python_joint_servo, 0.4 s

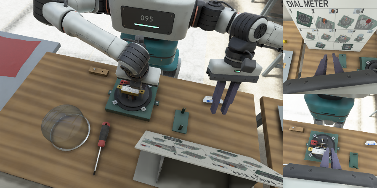R joints 116 4 -104 79 -42 92 70, 356 31 1032, -38 1 -93, 3 100 0, 8. L joints 100 68 -68 125 -90 104 65, 422 302 1075, 38 6 -92, 16 -99 0, 22. Torso joints 338. Base. Camera 747 111 1586, -53 -11 -84, -22 97 1
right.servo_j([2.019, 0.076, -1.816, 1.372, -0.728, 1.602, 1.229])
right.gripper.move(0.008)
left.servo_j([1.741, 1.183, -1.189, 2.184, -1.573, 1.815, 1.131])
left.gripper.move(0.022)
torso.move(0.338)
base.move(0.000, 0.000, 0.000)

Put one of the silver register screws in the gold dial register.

right.servo_j([2.014, 0.076, -1.819, 1.373, -0.731, 1.598, 1.229])
right.gripper.move(0.000)
